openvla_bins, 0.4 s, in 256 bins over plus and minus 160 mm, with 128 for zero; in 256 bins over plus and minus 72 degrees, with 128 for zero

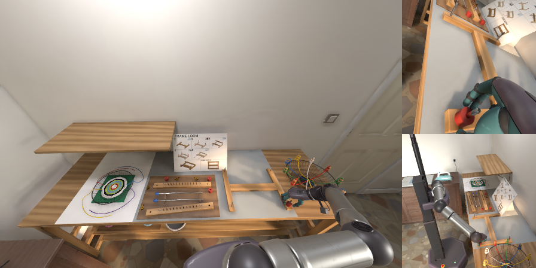R 553 432 836, -3 80 60, -87 -31 37, 37, tips 14 21 124, 23 73 125, 6 73 125, -10 41 60, -22 40 54. Base. Camera 888, 0 -80 -60

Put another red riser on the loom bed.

122 98 107 128 127 128 98 129 129 128 128 128 128 128 128 128 128 129 129 127 128 129 128 128 128
